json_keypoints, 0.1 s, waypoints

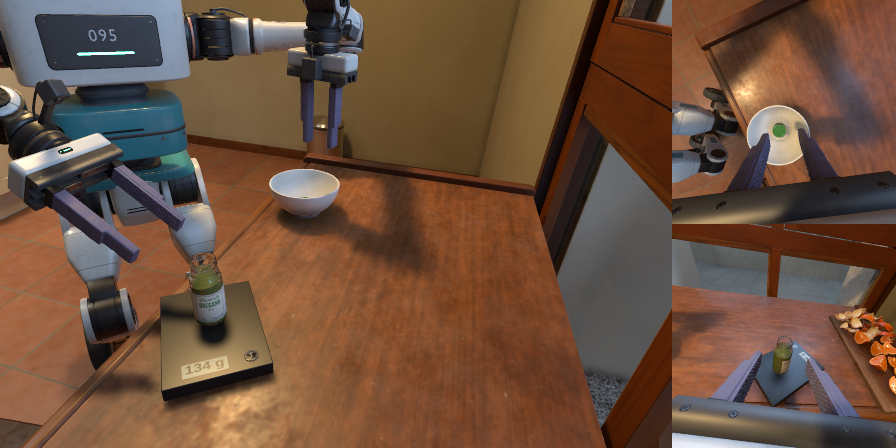R 602 -6 139, 66 56 -50, 64 -77 0, 74. L 395 347 162, 0 0 -100, 86 51 -1, 47. Camera 1121 -28 436, -75 43 -50, 48 88 4
{"right": {"points": [521.8, -72.7, 198.7, 571.3, 30.2, 138.8, 631.8, -42.0, 138.9]}, "left": {"points": [395.9, 347.2, 281.9, 424.1, 363.9, 161.8, 366.5, 329.7, 162.1]}}

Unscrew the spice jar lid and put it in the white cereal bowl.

{"done": true}
